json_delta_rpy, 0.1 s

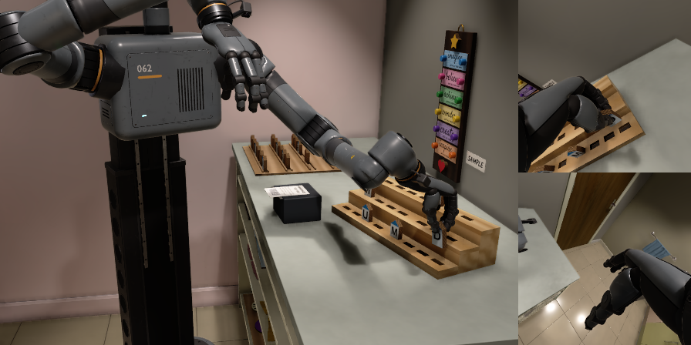R 506 -21 1240, 0 0 -100, 100 0 0, 96, tips 17 -13 122, 29 106 123, 6 107 125, -18 107 121. L 623 414 929, 6 11 -99, -12 -99 -12, 7, tips 17 -36 124, 25 -59 125, 6 -59 125, -14 -43 56. Base. Camera 1330 -487 1400, -81 50 -30, 52 85 -1

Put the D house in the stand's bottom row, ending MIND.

{"left": {"grip": 0.00}}
